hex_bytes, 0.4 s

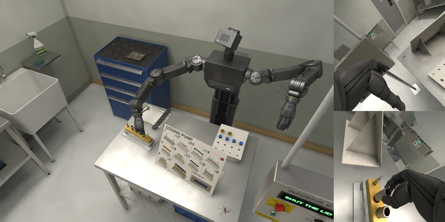R -232 1170 937, 1 100 1, 14 1 -99, 15, tips 13 25 104, 20 54 105, 6 52 105, -8 35 48, -18 34 44. L 556 894 753, 0 100 0, 50 0 87, 81, tips 13 10 103, 18 -89 104, 3 -90 105, -11 -90 102, -24 -88 86. Base. Camera 2197, -4 72 69, 100 5 0

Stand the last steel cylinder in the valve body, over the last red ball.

808803809800800800FDC800800800800800800800800800800800800800800800800800800800800800000800800800800800800800800800800800800800800800800800800
